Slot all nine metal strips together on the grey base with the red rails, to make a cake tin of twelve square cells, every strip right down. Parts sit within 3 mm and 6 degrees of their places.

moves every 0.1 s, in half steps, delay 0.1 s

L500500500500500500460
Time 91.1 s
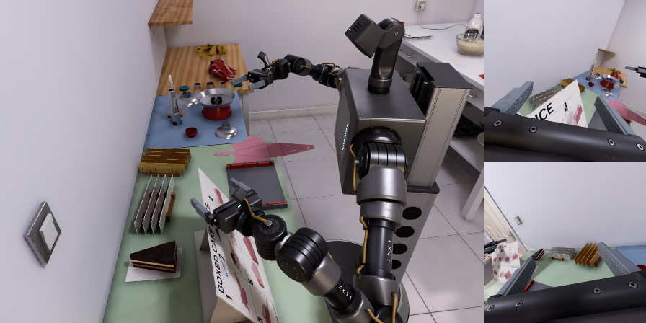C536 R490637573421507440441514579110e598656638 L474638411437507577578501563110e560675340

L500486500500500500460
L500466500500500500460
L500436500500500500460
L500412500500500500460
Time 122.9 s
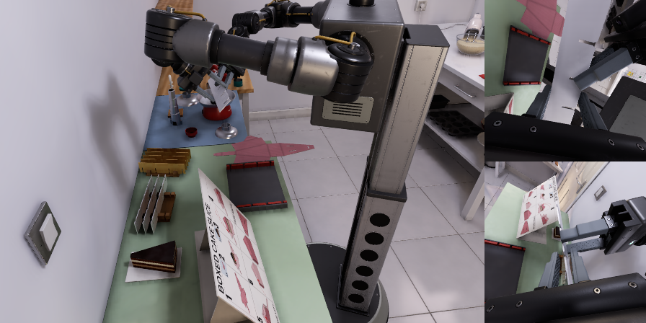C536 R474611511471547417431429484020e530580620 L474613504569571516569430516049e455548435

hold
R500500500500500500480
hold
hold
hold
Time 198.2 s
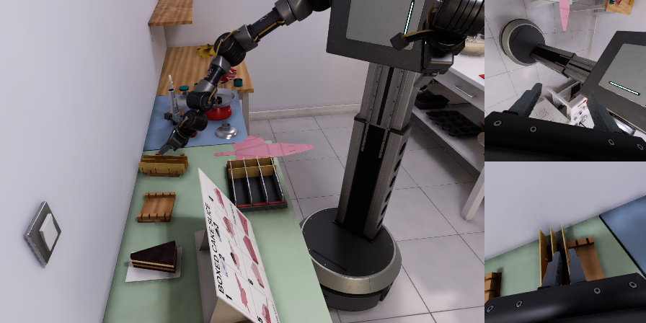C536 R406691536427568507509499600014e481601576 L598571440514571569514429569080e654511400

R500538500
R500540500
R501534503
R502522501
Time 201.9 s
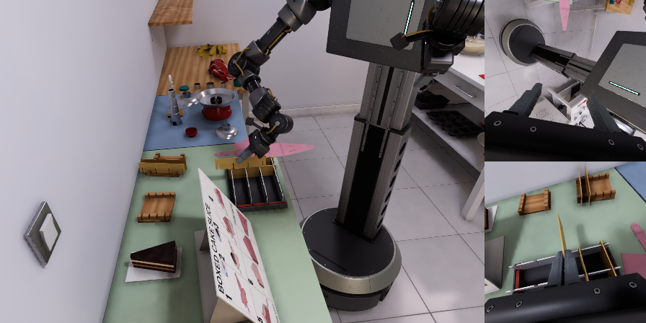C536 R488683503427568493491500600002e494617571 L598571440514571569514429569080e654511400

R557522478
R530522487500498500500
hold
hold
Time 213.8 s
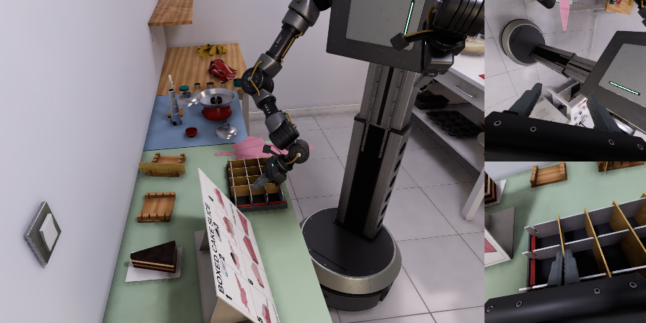C536 R500701486427567491489500599002e506623544 L598571440514571569514429569080e654511400

hold
R502500501500500500512
hold
hold
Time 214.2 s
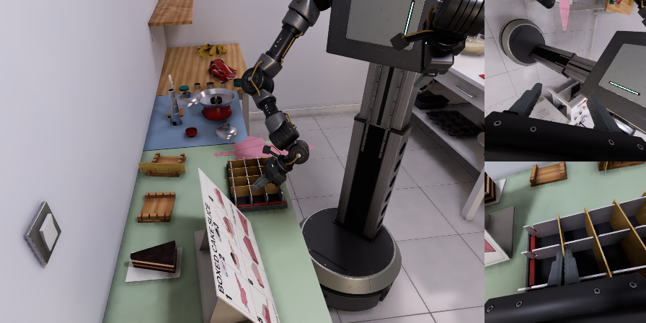C536 R500701486427567491488500599009e507623544 L598571440514571569514429569080e654511400

R500500500
R500498500
R500488500
R500476500
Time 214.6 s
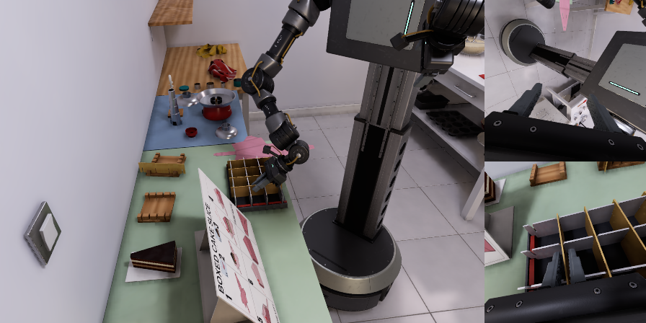C536 R500701486427567491489500599014e507623544 L598571440514571569514429569080e654511400

R500458500
R494446504
R470442513500502500500
R438450525502504501500
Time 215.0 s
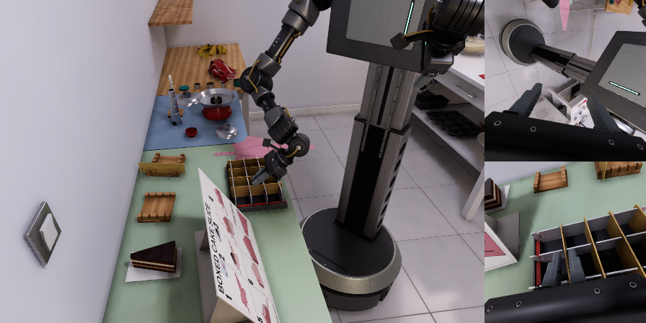C536 R499691486427568491489500599014e504624550 L598571440514571569514429569080e654511400

R409470534501506503500
R395488539499506502500
R388496541499506502500
R388500541500506500500
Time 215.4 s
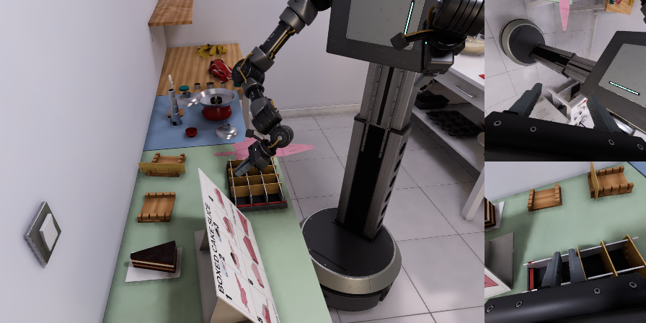C536 R483687493426567494492500600014e498620557 L598571440514571569514429569080e654511400

R390500541500506500500
R392498542500506500500
R390498541500508500500
R390500541500508500500
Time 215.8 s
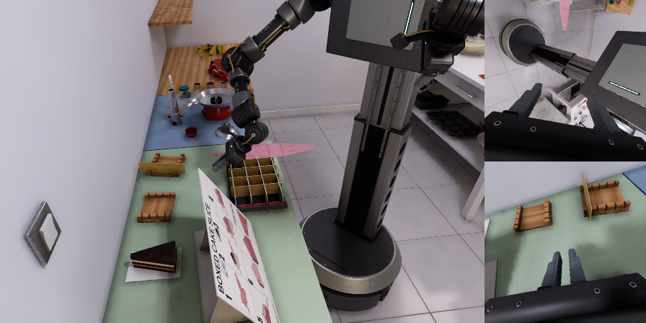C536 R461687501426567497496500600014e488610562 L598571440514571569514429569080e654511400

R390500541500506500500
R392498540500506500500
R392498542500506500500
R392498542500506500500
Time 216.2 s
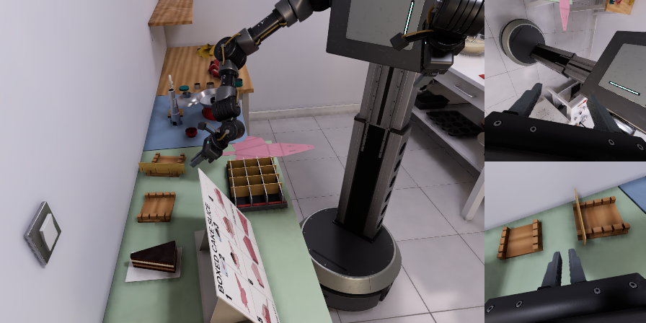C536 R439687509426567501501500600014e482602565 L598571440514571569514429569080e654511400

R392498542500506500500
R392500540500506500500
R395502539500506500500
R402504537500506500500
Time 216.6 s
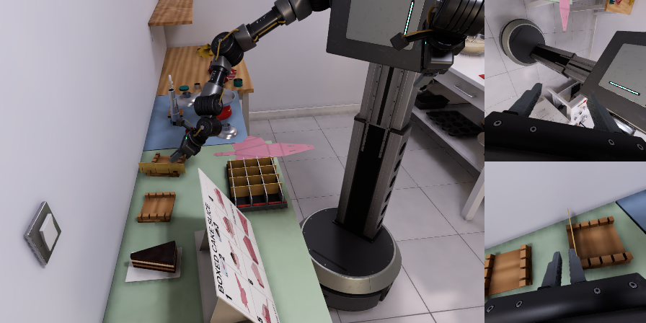C536 R418687517426567504506500600014e479598566 L598571440514571569514430570080e654511400

R429514528
R455520518500502500500
R480516508500502500500
hold
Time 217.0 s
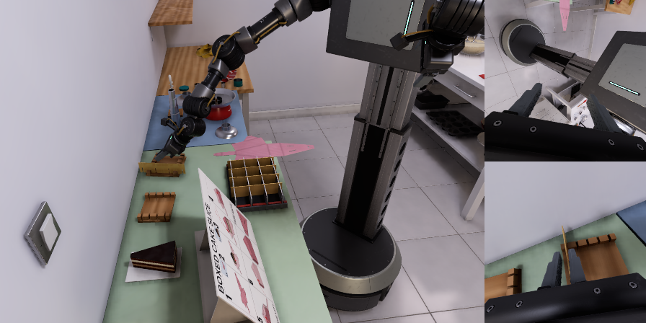C536 R404690522426567507508500600014e481599560 L598571440514571569514429570080e654511400

hold
R502502501
hold
hold
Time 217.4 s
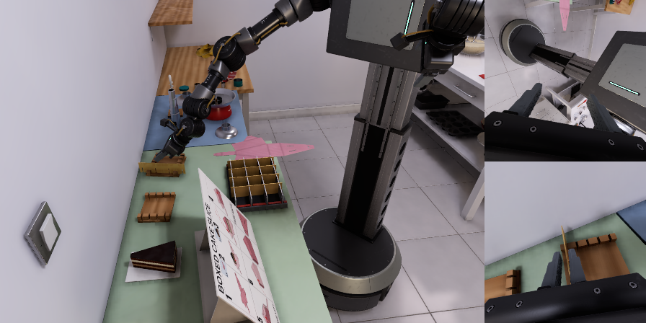C536 R404691522426567507509500600014e481600560 L598571440514571569514429569080e654511400

R502514501
R502528501
R503540499
R500540500
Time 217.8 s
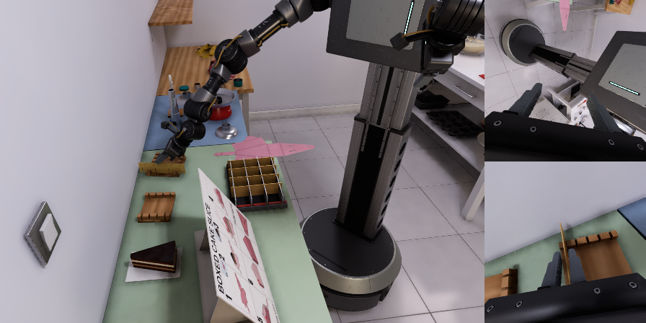C536 R404694522426567507509500600014e483602558 L598571440514571569514429569080e654511400

R502534501
R502522501
hold
hold
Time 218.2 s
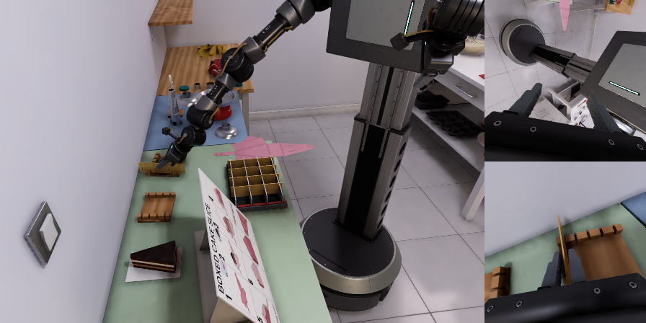C536 R405700522426567507509500600014e489608551 L598571440514571569514429569080e654511400

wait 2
R500500500500500500486
hold
R500500500
hold
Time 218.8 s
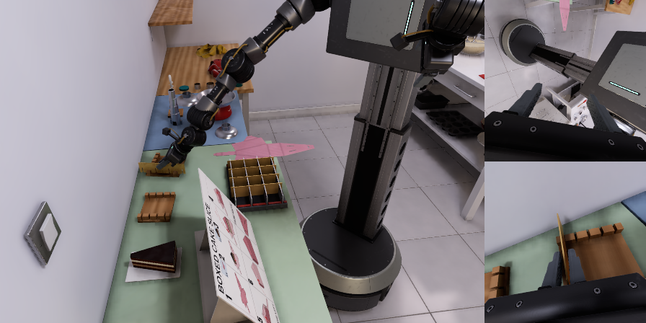C536 R405700522426567507509500600005e489608551 L598571440514571569514429569080e654511400

hold
R500492500
R500480500
R497460501
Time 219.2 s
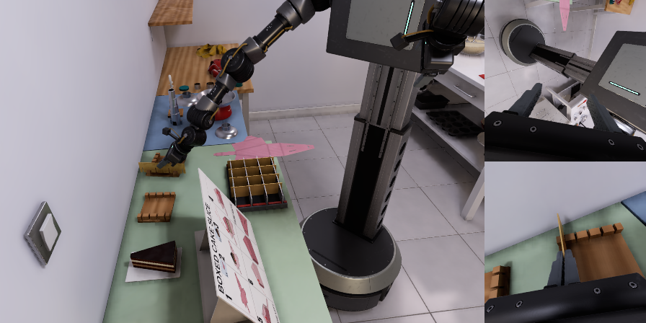C536 R405699522426567507509500600002e488608551 L598571440514571569514429569080e654511400

R500446500
R500438500
R505440498
R532448482500498500500
